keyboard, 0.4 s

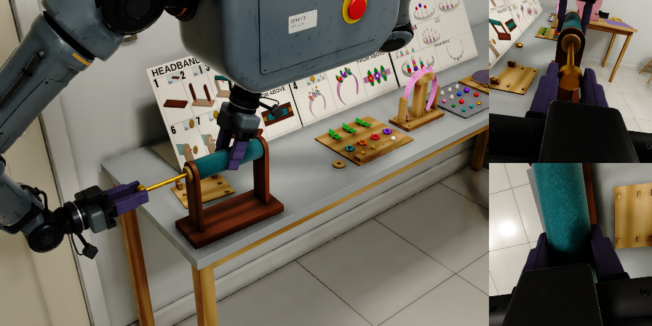R -65 734 1146, -31 93 -20, -54 0 84, 46. L -250 736 1027, 84 -1 55, 55 1 -84, 29. Base. Camera 909, -2 55 84, 100 3 0

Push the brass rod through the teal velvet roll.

R> x10 L> d24 r1 w16 x29
